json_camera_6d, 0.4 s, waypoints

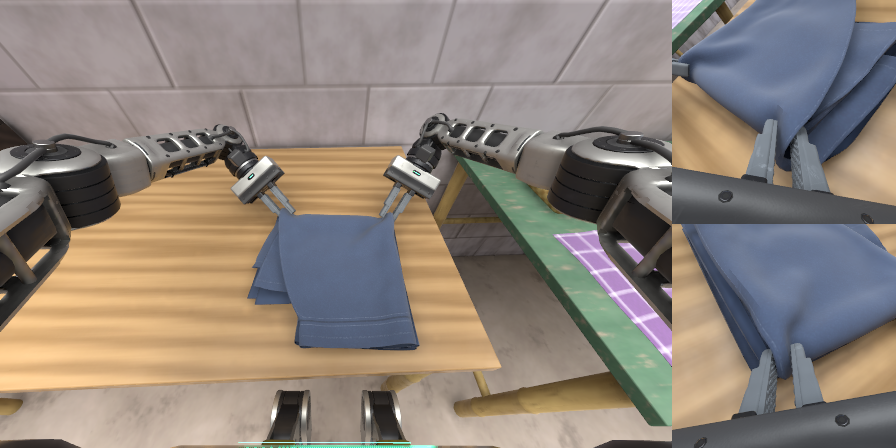R 121 -21 519, -49 86 13, -87 -49 -5, 15. L -116 -27 525, 65 75 9, -76 65 11, 15. Base. Head 0 48. Camera 1235, 0 -67 -74
{"right": {"position": [0.121, -0.021, 0.519], "rotation": [-0.027, 0.139, -0.990, -0.869, -0.492, -0.045], "gripper": 0.015}, "left": {"position": [-0.116, -0.027, 0.525], "rotation": [-0.029, 0.139, -0.990, -0.756, 0.645, 0.113], "gripper": 0.015}, "base": [0.000, 0.000, 0.000], "head": [0.001, 0.839]}

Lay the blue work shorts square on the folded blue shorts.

{"right": {"position": [0.160, -0.022, 0.520], "rotation": [-0.030, 0.170, -0.985, -0.873, -0.484, -0.057], "gripper": 0.015}, "left": {"position": [-0.154, -0.030, 0.527], "rotation": [-0.027, 0.173, -0.985, -0.757, 0.640, 0.133], "gripper": 0.015}, "base": [0.000, 0.000, 0.000], "head": [0.001, 0.839]}
